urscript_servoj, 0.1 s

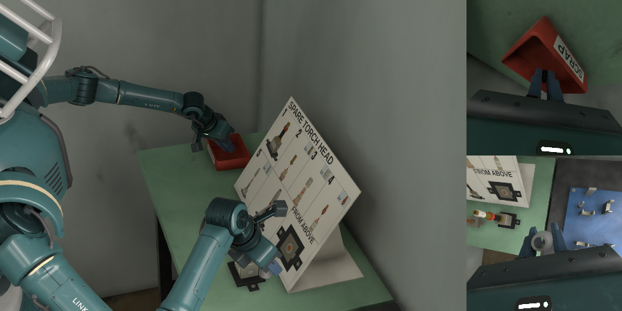R joints 47 46 -40 112 -126 85 24, 524 -206 215, 49 20 -85, 38 -92 0, 26. L joints 52 50 -64 60 -127 45 56, 620 473 34, 53 17 -83, -56 80 -19, 11. Torso joints 441. Base. Camera 147 -1245 1239, 22 79 -57, 97 -26 2
servoj([0.8250, 0.8029, -0.6955, 1.9596, -2.1949, 1.4867, 0.4132]) # right
rq_move(194) # right
servoj([0.9108, 0.8777, -1.1244, 1.0554, -2.2222, 0.7887, 0.9724]) # left
rq_move(230) # left
set_torso([0.441])
set_base([0.000, 0.000, 0.0000])

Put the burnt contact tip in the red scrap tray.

servoj([0.8251, 0.8034, -0.6949, 1.9605, -2.1942, 1.4872, 0.4135]) # right
rq_move(255) # right
servoj([0.8993, 0.8611, -1.1261, 1.0270, -2.2267, 0.7649, 0.9689]) # left
rq_move(255) # left
set_base([0.000, 0.000, 0.0002])
